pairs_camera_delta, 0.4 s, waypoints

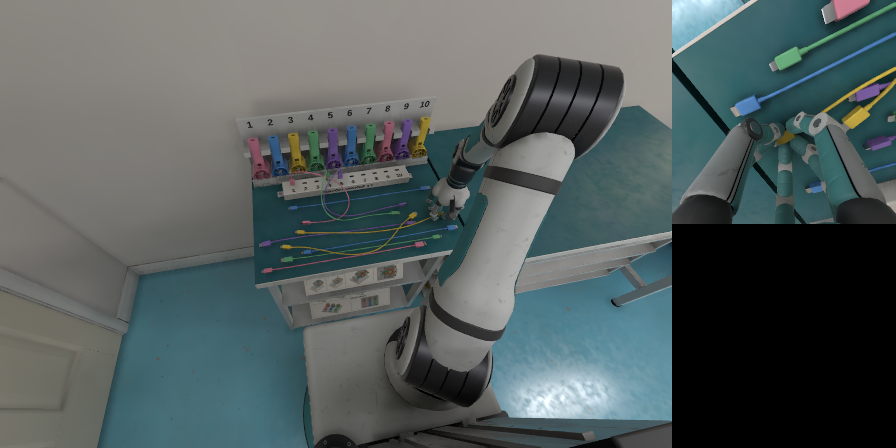R 342 -36 917, 0 56 83, -36 -77 52, 14, tips 0 -12 146, 18 -7 146, 8 14 146, -8 14 146, -15 -9 143. Base. Head -10 56. Camera 756, 0 -56 -83

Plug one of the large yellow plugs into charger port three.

position x=-38 y=-38 z=-18 rotation rx=+3.1 ry=-9.5 rz=-16.1 grip=-14 thumb thumb_x=+0 thumb_y=+11 thumb_z=-6 index index_x=-16 index_y=+6 index_z=-9 middle middle_x=-9 middle_y=-15 middle_z=-10 ring ring_x=+8 ring_y=-16 ring_z=-10 little little_x=+8 little_y=+7 little_z=-5 | base forward=+0 left=+0 turn_left=+0.0
